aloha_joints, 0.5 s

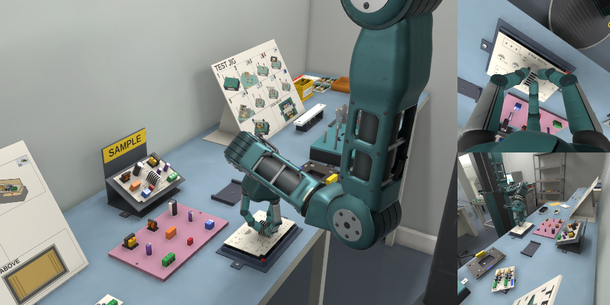R joints 2 -7 107 -44 -87 -107, 357 -102 61, 2 -11 -99, -21 97 -11, 16, tips 0 -18 156, 13 8 153, -13 8 153. Torso joints 779. Base. Camera -229 600 692, 63 -63 -44, -71 -71 0
[0.036, -0.121, 1.874, -0.775, -1.520, -1.875, 0.11, 0.000, -0.018, 0.156, 0.013, 0.008, 0.153, -0.013, 0.008, 0.153, 0.779, 0.000, 0.000, 0.000]

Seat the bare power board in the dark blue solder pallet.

[0.048, -0.137, 1.864, -0.770, -1.478, -1.863, 0.01, 0.000, 0.003, 0.147, 0.006, 0.004, 0.149, -0.006, 0.004, 0.150, 0.779, 0.000, 0.000, 0.000]
